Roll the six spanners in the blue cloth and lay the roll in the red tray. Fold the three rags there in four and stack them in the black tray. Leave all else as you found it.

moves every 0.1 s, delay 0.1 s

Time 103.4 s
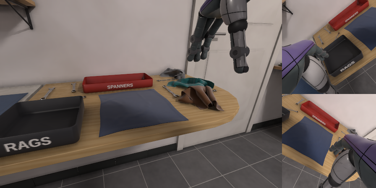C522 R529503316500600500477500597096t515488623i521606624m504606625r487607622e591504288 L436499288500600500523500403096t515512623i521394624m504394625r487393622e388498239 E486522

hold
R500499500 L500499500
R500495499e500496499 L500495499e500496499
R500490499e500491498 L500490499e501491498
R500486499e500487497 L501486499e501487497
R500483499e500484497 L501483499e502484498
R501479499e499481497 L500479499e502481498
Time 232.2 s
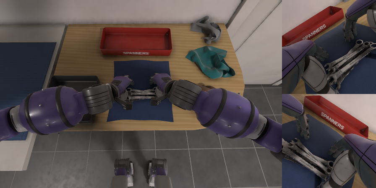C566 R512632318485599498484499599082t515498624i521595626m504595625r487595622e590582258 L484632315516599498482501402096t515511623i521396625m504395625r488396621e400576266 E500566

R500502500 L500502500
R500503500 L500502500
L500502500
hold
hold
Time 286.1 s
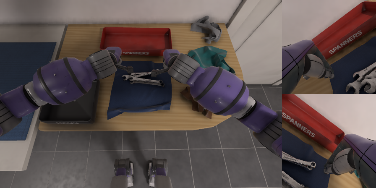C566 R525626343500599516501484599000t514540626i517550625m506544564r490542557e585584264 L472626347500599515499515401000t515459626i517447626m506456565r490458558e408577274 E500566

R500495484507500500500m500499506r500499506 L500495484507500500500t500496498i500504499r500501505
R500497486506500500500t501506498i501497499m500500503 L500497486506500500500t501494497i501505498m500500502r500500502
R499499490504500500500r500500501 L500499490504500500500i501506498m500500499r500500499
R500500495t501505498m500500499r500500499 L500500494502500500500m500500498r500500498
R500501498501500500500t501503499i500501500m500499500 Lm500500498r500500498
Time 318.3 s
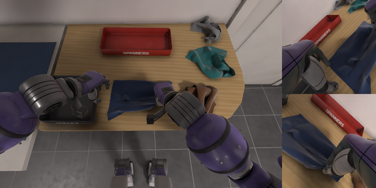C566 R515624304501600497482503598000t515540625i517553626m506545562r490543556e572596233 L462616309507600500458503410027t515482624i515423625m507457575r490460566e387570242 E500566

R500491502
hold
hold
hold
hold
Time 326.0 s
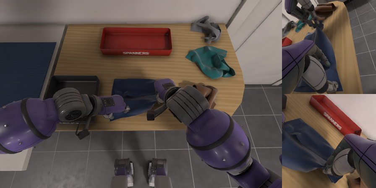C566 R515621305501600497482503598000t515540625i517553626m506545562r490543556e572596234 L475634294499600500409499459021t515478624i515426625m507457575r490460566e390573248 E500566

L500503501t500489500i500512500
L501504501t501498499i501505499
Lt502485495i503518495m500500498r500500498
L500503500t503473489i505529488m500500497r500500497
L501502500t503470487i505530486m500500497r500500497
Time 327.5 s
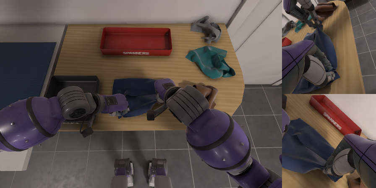C566 R515621305501600497482503598000t515540625i517553626m506545562r490543556e572596234 L477634295499600500409499459000t517459622i518445623m507456564r490458557e392575249 E500566

Lm500499499r500499499
L500503499
L499502500t501489496i502512496
hold
L499502500
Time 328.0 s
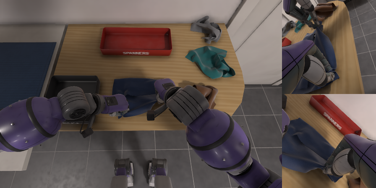C566 R515621305501600497482503598000t515540625i517553626m506545562r490543556e572596234 L477634295499600499409498459000t516460623i517445624m507455563r490457556e392575249 E500566

L499502500t501488496
Li502512495
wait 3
L500491503500504500500
L500483507500508500500
L500479510500510500500
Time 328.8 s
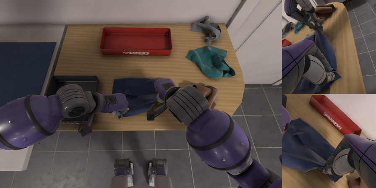C566 R515621305501600497482503598000t515540625i517553626m506545562r490543556e572596234 L477630297498600500406498466000t516459623i517445624m507455563r490457556e391573252 E500566

L500479511500511500500
L501479514500512500500
L501482514500512500500
L501488510500508500500
hold
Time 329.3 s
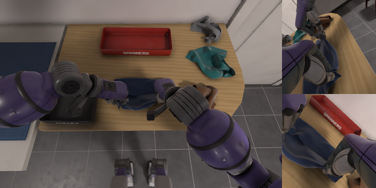C566 R515621305501600497482503598000t515540625i517553626m506545562r490543556e572596234 L477621302498600500402498483000t516459623i517445624m507455563r490457556e391569261 E500566

hold
hold
hold
hold
hold
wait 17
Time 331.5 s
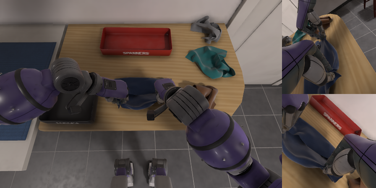C566 R515621305501600497482503598000t515540625i517553626m506545562r490543556e572596234 L477621302498600500402498483000t516459623i517445624m507455563r490457556e391569261 E500566

hold
hold
hold
hold
hold
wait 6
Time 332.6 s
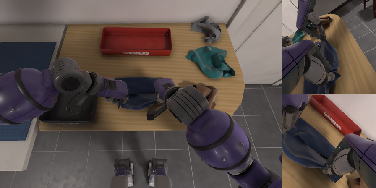C566 R515621305501600497482503598000t515540625i517553626m506545562r490543556e572596234 L477621302498600500402498483000t516459623i516445624m507455563r490457556e391569261 E500566

hold
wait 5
R500497504500501500500 L500496505499501500500
R501495508 L501491511498502500500
R501493514499502500500 L502487518497503500500
R501492519498503501500 L503487523497504500500
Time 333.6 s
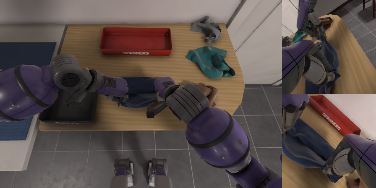C566 R515619307501600497483503598000t515540625i517553626m506545562r490543556e570596237 L477619305498600498401498485000t516459623i516445624m507455563r490457556e393569265 E500566

R500493522498503501500 L502488527496504500500
R501496522497502500500 L502491528495504500500
R501497522496502500500 L502494529495504500500
R501498523496502500500 L502496529495504500500
R501499523495502500500 L502497530495504501500
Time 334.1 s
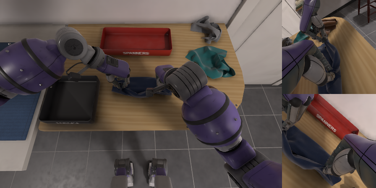C566 R515617318499600491488509599000t515540625i517553626m506545562r490543556e565597249 L478614319498600490400497492000t516459623i516445624m507455563r490457556e401568278 E500566

R501500524495503500500 L502498531495504501500
R502502524495503500500 L502502530495503500500
R501505525495503500500 L502506530495503500500
R501507524494503500500 L502510529495502500500
R501509521494503500500 L501513526495502500500
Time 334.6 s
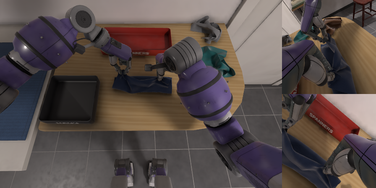C566 R516618331499598481493519598000t515540625i517553626m506545562r490543556e559595261 L479615335497598481400496499000t516459623i516445624m507455563r490457556e414567290 E500566

R501513517494504500500e499493519 L500518522494501500500
R500515514495504500500e504491518 L500522520494500501500
R501517511495503499500e502494513 L501526515495500501500
R500518508496502499500e497498507 L500526510497500501500
R500517504498502500500e497500502 L500524504
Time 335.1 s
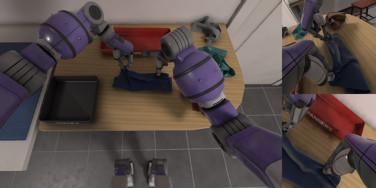C566 R516627338498595470499530595000t515540625i517553626m506545562r490543556e558592269 L480627345496595469400496501000t516459623i516445624m507455563r490457556e429566298 E500566

R500512502499501500500 L500516503500500501500
L500509501500500500500
R500503500500500500500
hold
R500500500
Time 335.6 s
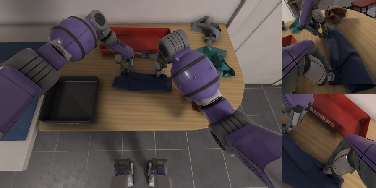C566 R516630339498595469500531595000t515540625i517553626m506545562r490543556e558592269 L480632346496595469400496501000t516459623i516445624m507455563r490457556e433567298 E500566

hold
hold
hold
hold
hold
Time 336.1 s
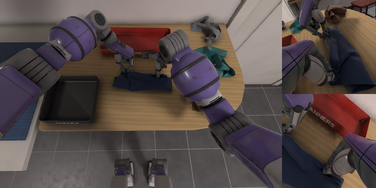C566 R516630339498595469500531595000t515540625i517553626m506545562r490543556e558592269 L480632346496595469400496501000t516459623i516445624m507455563r490457556e433567298 E500566

R500500501
R500500502t501511496i502489496m500500502r500499501 Lt500496499i501504499m500500501r500500501
R500500503t500482502i499518502m500499506r500498505 Lt499522504i498479504m500500502r500501505
R500500503t500455500i498545500m500498510r500496507 L500500501t499546502i498458502m499501506r500503507
R500500504t500450497i498550497m500499508r500498507 Lt500546500i499455498m499501510r500501505
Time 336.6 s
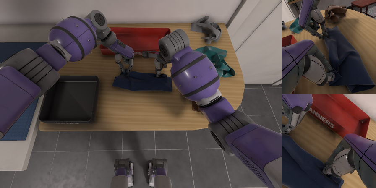C566 R516630340498595469500531595006t515532627i516562628m506544567r490541559e558592270 L480632346496595469400496501012t515471626i515432628m507456565r490458559e433567299 E500566

R500498504m500500505r500500506 L500498502500499500500t500531496i500472495m500501508r500501505
R500491503502500500500 L500492502502497501500i501489497m500500505r500500504
R500484502505499500500t500496499 L499484501504493502500
R500479501507498501500m500500501 L498478499507489503500r500500501
R500479500508497501500 L498477498508485503500
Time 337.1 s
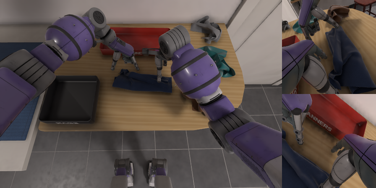C566 R516625341498596474499526596071t515488623i515605623m506544574r490541566e559591270 L480627347496596473400494494071t515512623i515395624m506457574r490459566e425567295 E500566

R500484498507497502500 L499481496507483502500
R500490495505498503500 L500486494505482500500
R500494491504498503500 L500490489503481500500e473502482
R500495488503498503500 L500492485503481500500e475501481
R500496486503499503500 L501493482503480500500
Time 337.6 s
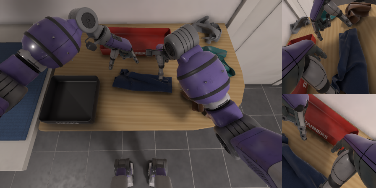C566 R516619339495599484493516599071t515488623i515605623m506544574r490541566e563593265 L479619343500598482408493462072t515512623i516394624m506457574r490460566e410568286 E500566

R499496485504499504500 L501494482503480500500
R498499484503498504500 L501497481503481500500
R499499485503498503500 L501497482503481500500
R499500487503498503500 L502499484502481499500
R499501487503498502500 L502501485501480499500
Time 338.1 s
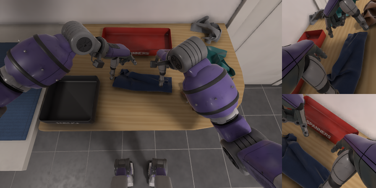C566 R515617332489599490490509599071t515488623i515605623m506544574r490541566e567595256 L480616334505599490427496431072t515512623i516394624m506457574r490460566e402572275 E500566

R498502488503498502500 L503502486500480498500
R498502488502498502500 L504503486500481498500
R498503489502498501500 L504504486500481498500
R499505488503498501500 L504505486500480498500
R498506488503498502500 L505507487500481498500
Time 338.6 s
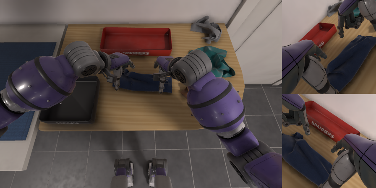C566 R514619326486599495486503599071t515488623i515605623m506544574r490541566e570596248 L482618327512599493456499410072t515512623i516394624m506457574r490460566e403579265 E500566

R498506488502499502500 L506508487500482498500
R498505491502499501500 L504508489501485499500
R499504493 L503505492501489499500
R499503496501499500500 L502503496500494500500
L501501499
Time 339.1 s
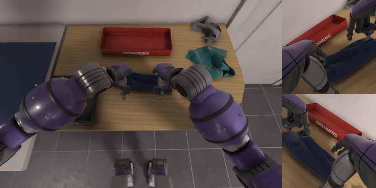C566 R513621321485599498484499599071t515488623i515605623m506544574r490541566e571596242 L484621321516599498482500402072t515512623i516394624m506457574r490460566e408585258 E500566

L500501500
L500500500500500500500
L500500500
L500500500
Li501500500m500500505r500501502
Li503500500m499496522r500502515
Li504500500m498473543r498489540
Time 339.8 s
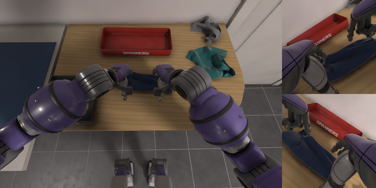C566 R513621321485599498484499599071t515488623i515605623m506544574r490541566e571596242 L484621321516599497482500402071t515512623i516395624m506457578r490461568e409586258 E500566

Li504499500m498450541r497450552
Lm499444524r496435536
Lm500470506r500449511
Lm500484500r501480498
Lr501493498
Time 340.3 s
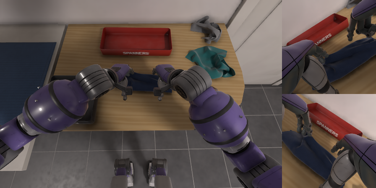C566 R513621321485599498484499599071t515488623i515605623m506544574r490541566e571596242 L484621321516599497482500402096t515512623i521394624m504398625r488397622e409586258 E500566

hold
hold
Ri501501500m500500506r500499502
Ri503501500m499506525r500499518
Ri505500501m498531544r498516543
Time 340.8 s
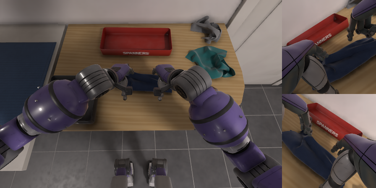C566 R513621321485599498484499599073t515488623i518607623m504545593r490538580e571596242 L484621321516599497482500402096t515512623i521394624m504394625r488394621e409586258 E500566

Ri505500501m500556541r497548551
Rm502551523r497561533
Rm498531505r500541511
Rm498513499r501520498
Rr500510498
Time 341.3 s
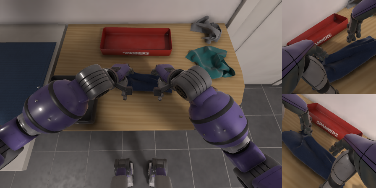C566 R513621321485599498484499599096t515488623i521605625m504604626r488601623e571596242 L484621321516599497482500402096t515512623i521394624m504394625r488394621e409586258 E500566

hold
Rm500501500
hold
L500501500
R500504496 L500506501
R500507493 L501511502
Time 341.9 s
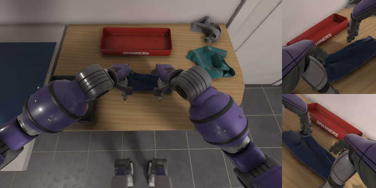C566 R513622320485599498483499599096t515488623i521605625m504606625r487606622e572596241 L484623322516599497482500402096t515512623i521394624m504394625r488394621e409586258 E500566

R500509491 L501513503
R500509491 L501513503
R500509491 L501513503
R500508492500500501500 L501512503
R500505495
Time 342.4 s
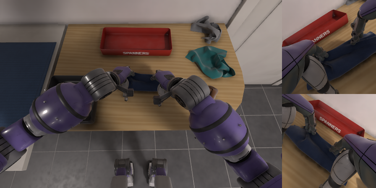C566 R513627315484599498483499599096t515488623i521605625m504606625r487606622e573596236 L485629323516599497482500402096t515512623i521394624m504394625r488394621e410587257 E500566

R500501498 L500503500
hold
hold
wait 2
R500501500
R500502500 L500501500
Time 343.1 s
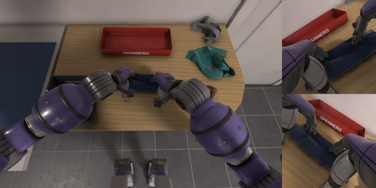C566 R513627315484599498484499599096t515488623i521605625m504606625r487606622e573595235 L485630323516599497482500402096t515512623i521394624m504394625r488394621e410587257 E500566

R500502500
R500502500 L500502500
R500502501
R500502502 L500501500
R500501504 L500501501
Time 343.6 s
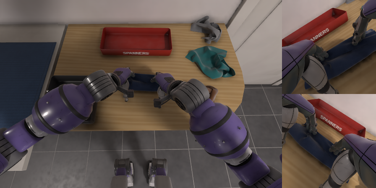C566 R513628315484599498484499599096t515488623i521605625m504606625r487606622e573596235 L485630323516599497482500402096t515512623i521394624m504394625r488394621e410587257 E500566

R500501506
R500501506 L500501502
R500502506 L500501502
R500502506 L500502502
R500502506 L500501502
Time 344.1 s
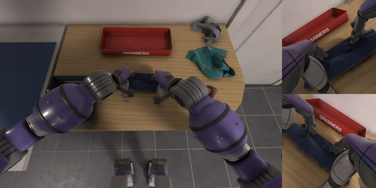C566 R513629318484599498484499599096t515488623i521605625m504606625r487606622e572596238 L485631324516599497482500402096t515512623i521394624m504394625r488394621e411587257 E500566

R500501506 L500501502
R500501506 L500501502
R500502506 L500501502
R500502505 L500501502
R500502504 L500501502
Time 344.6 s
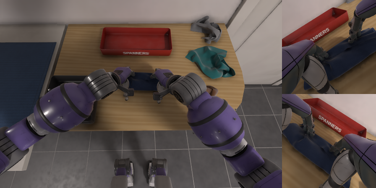C566 R513629321484599498483499599096t515488623i521605625m504606625r487606622e571596240 L485631325516599497482500402096t515512623i521394624m504394625r488394621e411587258 E500566

R501502504 L500501503
R501501504 L500501503
R500501503 L500501503
R499501503 L500501503
R500502503 L500501503m500500501
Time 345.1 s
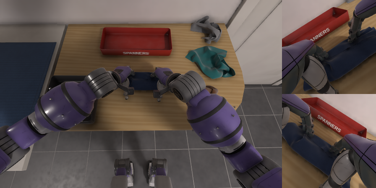C566 R513630323484599498484499599096t515488623i521605625m504606625r487606622e571596241 L485632327516599497482500402096t515512623i521394624m504394625r488394621e412587259 E500566

R500502503 L500501503
R500502503 L500501503
R500501503 L500501503
R500501503 L500501503
R500501503 L500502503
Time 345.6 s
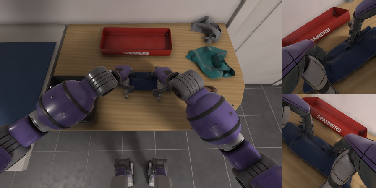C566 R514631325484599498484499599096t515488623i521605625m504606625r487606622e570596242 L485632328516599497482500402096t515512623i521394624m504394626r488394621e412587259 E500566

R500502503 L500502504m500500499
R500502505 L500502504
R500502506 L500501504
R500501506 L500501505
R500501506 L500501505
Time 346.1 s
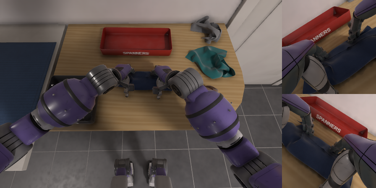C566 R513632327484599498484499599096t515488623i521605625m504606625r487606622e570596244 L485633330516599497482500402096t515512623i521394624m504394625r488394621e413587261 E500566

R500501506 L500501505
R500502506 L500501505
R500502506 L500501506
R500502507 L500501505
R500501506 L500501505
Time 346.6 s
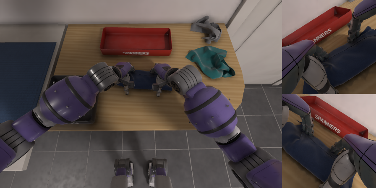C566 R513633330484599498483499599096t515488623i521605625m504606625r487606622e569596247 L485633333516599498482500402096t515512623i521394624m504394625r488394621e414587262 E500566

R500501506 L500501505
R500502505 L500501504500500500500r499499501
R500502503 L500501503m500499501
hold
hold
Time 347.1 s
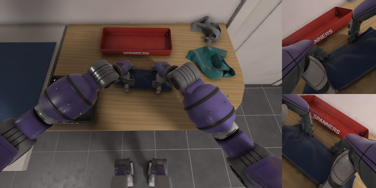C566 R513633333484599498484499599096t515488623i521605625m504606625r487606622e568596248 L485634335516599498482501402096t515512623i521394624m504393626r487393622e414587263 E500566

hold
Lr500500499
R500497500 L499498500
R500491501 L499493500m500500499
R500487501499500499500 L500488501
R500487500 L500487500
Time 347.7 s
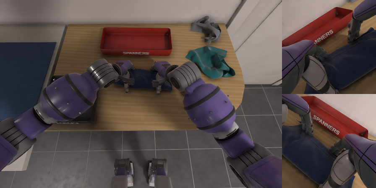C566 R514630333484599498484500599096t515488623i521605625m504606625r487606622e568596249 L485631335516599498482501402096t515512623i521394624m504394625r487393621e414587264 E500566

R500488497 L500487497
R500489494 L500488494
R500491493 L500491493
hold
hold
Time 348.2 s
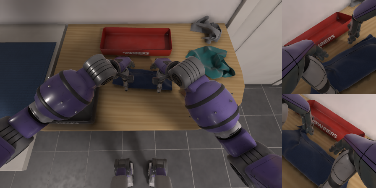C566 R513625331484599498484500599096t515488623i521605625m504606625r487606622e569596249 L485626333516599498482501402096t515512623i521394624m504393625r487393621e413586264 E500566

hold
hold
hold
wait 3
R504502495500505500500 L503502497499500500500
R508505490500509500500 L507505494
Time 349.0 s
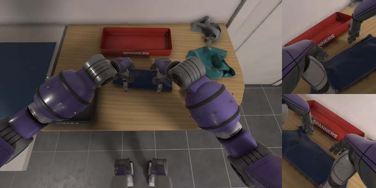C566 R514626330485599498486500599096t515488623i521605625m504606625r487606622e569596248 L485626332516599497482500402096t515512623i521394624m504393625r487393621e413586263 E500566

R508508489499510500500 L507508494
R505509493499509500500 L504509496499501500500
R503512497499506500500 L502512499
R501514499 L500513500
R500510500500501500500 L500510499
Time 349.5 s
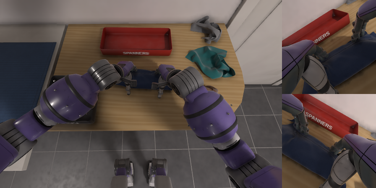C566 R517631327484599499499501600096t515488623i521605625m504606625r487606622e567597242 L487631331516599496481499402096t515512623i521394624m504393625r487393621e415588262 E500566

hold
hold
hold
hold
hold
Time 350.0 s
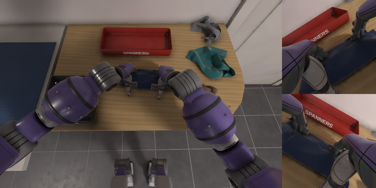C566 R516632327484599499499501600096t515488623i521605624m504606625r487606622e566597241 L487633330516599496481499402096t515512623i521394624m504393625r487393621e415588262 E500566

R500501500 L500501501
R500502500 L500502501
L500503500
R500502500i499501499
L500502500
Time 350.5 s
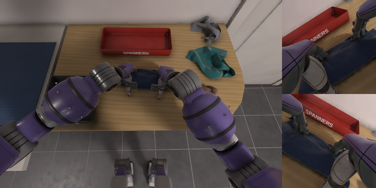C566 R517633327484599499499501600096t515488623i521605624m504606625r487606622e566597241 L487633331516599496481499402096t515512623i521394624m504393625r487393621e415588262 E500566

R500502501 L500503501
R500501502i500503499 L500502501m500501501
R500501504 L500502503
R500502506i500504499 L500502505
R500502507i500501500 L500502506
